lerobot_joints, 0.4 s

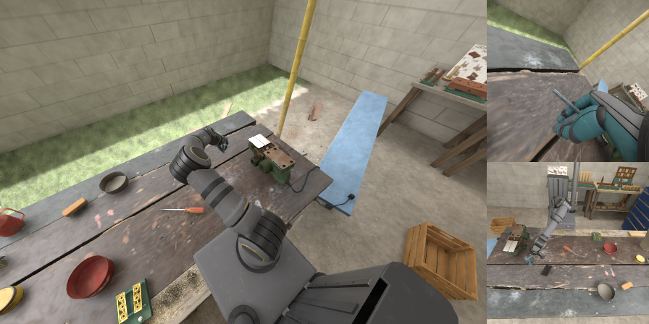R joints -19 64 -48 80 16 32 57, 572 -192 876, -2 1 -100, 33 -95 -2, 3, tips 12 30 104, 21 45 106, 5 46 105. Torso joints 593. Base. Head -38 52. Camera 0 112 1559, 49 -39 -78, -62 -78 0
{"j1.pos": -19.3, "j2.pos": 63.9, "j3.pos": -48.0, "j4.pos": 80.4, "j5.pos": 15.6, "j6.pos": 32.4, "j7.pos": 57.1, "grip.pos": 4, "thumb_x.pos": 12.2, "thumb_y.pos": 29.8, "thumb_z.pos": 104.4, "index_x.pos": 20.8, "index_y.pos": 44.8, "index_z.pos": 106.0, "middle_x.pos": 5.2, "middle_y.pos": 46.2, "middle_z.pos": 105.0, "t1.pos": 593.4, "forward.pos": 0.0, "left.pos": 0.0, "turn_left.pos": 0.0, "pan.pos": -38.3, "tilt.pos": 51.5}

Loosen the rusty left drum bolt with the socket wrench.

{"j1.pos": -16.3, "j2.pos": 52.8, "j3.pos": -57.7, "j4.pos": 84.3, "j5.pos": 16.3, "j6.pos": 52.9, "j7.pos": 58.5, "grip.pos": 0, "thumb_x.pos": 14.2, "thumb_y.pos": 40.8, "thumb_z.pos": 100.4, "index_x.pos": 18.8, "index_y.pos": 36.8, "index_z.pos": 103.0, "middle_x.pos": 5.2, "middle_y.pos": 41.2, "middle_z.pos": 103.1, "t1.pos": 593.7, "forward.pos": 0.0, "left.pos": 0.0, "turn_left.pos": 0.0, "pan.pos": -38.2, "tilt.pos": 51.5}
